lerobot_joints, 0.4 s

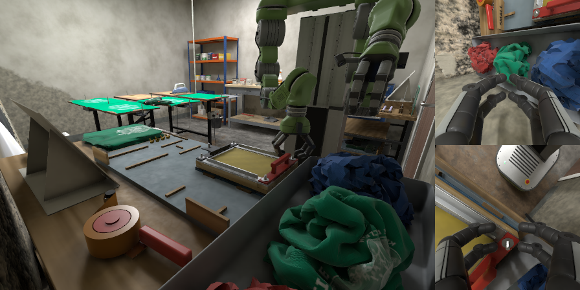R joints -42 -4 41 77 119 149 33, 384 79 64, 0 -1 -100, -62 79 0, 33, tips 18 -24 131, 18 24 130, -18 24 131, -18 -25 131. L joints 15 -14 54 105 140 134 122, 533 275 281, 64 0 -77, -77 0 -64, 3, tips 18 10 147, 18 -9 147, -18 -9 147, -18 9 147. Torso joints 747. Base. Camera 1073 334 356, -71 -62 -33, -65 76 -1
{"right_j1.pos": -42.4, "right_j2.pos": -4.3, "right_j3.pos": 40.5, "right_j4.pos": 76.5, "right_j5.pos": 119.0, "right_j6.pos": 148.8, "right_j7.pos": 33.4, "right_grip.pos": 26, "right_thumb_x.pos": 18.4, "right_thumb_y.pos": -24.4, "right_thumb_z.pos": 130.7, "right_index_x.pos": 18.4, "right_index_y.pos": 24.5, "right_index_z.pos": 130.4, "right_middle_x.pos": -18.4, "right_middle_y.pos": 24.2, "right_middle_z.pos": 130.6, "right_ring_x.pos": -18.4, "right_ring_y.pos": -24.6, "right_ring_z.pos": 130.8, "left_j1.pos": 14.8, "left_j2.pos": -14.0, "left_j3.pos": 54.0, "left_j4.pos": 105.0, "left_j5.pos": 140.2, "left_j6.pos": 134.0, "left_j7.pos": 121.8, "left_grip.pos": 3, "left_thumb_x.pos": 18.4, "left_thumb_y.pos": 9.9, "left_thumb_z.pos": 146.8, "left_index_x.pos": 18.4, "left_index_y.pos": -9.4, "left_index_z.pos": 146.5, "left_middle_x.pos": -18.4, "left_middle_y.pos": -9.5, "left_middle_z.pos": 146.5, "left_ring_x.pos": -18.4, "left_ring_y.pos": 9.2, "left_ring_z.pos": 146.9, "t1.pos": 747.3, "forward.pos": 0.0, "left.pos": 0.0, "turn_left.pos": 0.0}

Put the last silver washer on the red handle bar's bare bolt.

{"right_j1.pos": -42.4, "right_j2.pos": -5.9, "right_j3.pos": 46.0, "right_j4.pos": 74.6, "right_j5.pos": 114.9, "right_j6.pos": 153.7, "right_j7.pos": 29.3, "right_grip.pos": 26, "right_thumb_x.pos": 18.4, "right_thumb_y.pos": -24.4, "right_thumb_z.pos": 130.8, "right_index_x.pos": 18.4, "right_index_y.pos": 24.1, "right_index_z.pos": 130.3, "right_middle_x.pos": -18.4, "right_middle_y.pos": 24.4, "right_middle_z.pos": 130.7, "right_ring_x.pos": -18.4, "right_ring_y.pos": -25.0, "right_ring_z.pos": 131.0, "left_j1.pos": 14.8, "left_j2.pos": -14.0, "left_j3.pos": 54.0, "left_j4.pos": 105.0, "left_j5.pos": 140.2, "left_j6.pos": 134.0, "left_j7.pos": 121.8, "left_grip.pos": 3, "left_thumb_x.pos": 18.4, "left_thumb_y.pos": 10.0, "left_thumb_z.pos": 146.1, "left_index_x.pos": 18.4, "left_index_y.pos": -9.5, "left_index_z.pos": 146.2, "left_middle_x.pos": -18.4, "left_middle_y.pos": -9.4, "left_middle_z.pos": 146.5, "left_ring_x.pos": -18.4, "left_ring_y.pos": 10.0, "left_ring_z.pos": 146.6, "t1.pos": 747.4, "forward.pos": 0.0, "left.pos": 0.0, "turn_left.pos": 0.0}
